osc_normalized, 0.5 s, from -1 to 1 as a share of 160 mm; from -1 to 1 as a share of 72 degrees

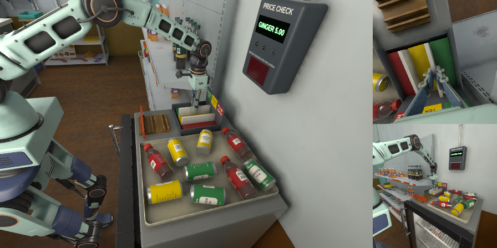R 661 155 54, 1 0 -100, 0 100 0, 9. Base. Camera 421 -515 536, 22 74 -64, 97 -25 5

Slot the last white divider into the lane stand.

[-0.003, 0.001, -0.068, 0.000, 0.000, 0.000, 0.90, 0.000, 0.000, 0.000]
